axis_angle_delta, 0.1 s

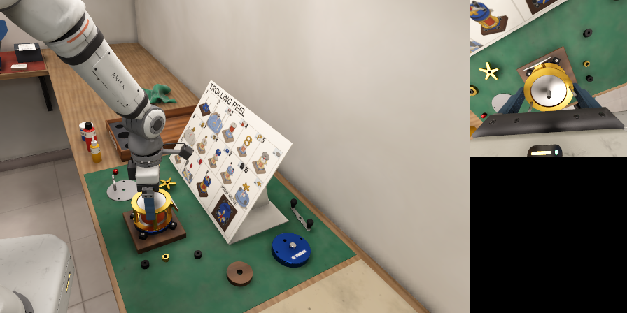R 347 273 895, 0 0 -100, -7 -100 0, 95. Base. Camera 365 -365 1450, 23 80 -55, 97 -23 7

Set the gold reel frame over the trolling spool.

position: 0.0 0.0 -0.1; gripper: 10.5
base: 0.0 0.0 0.0
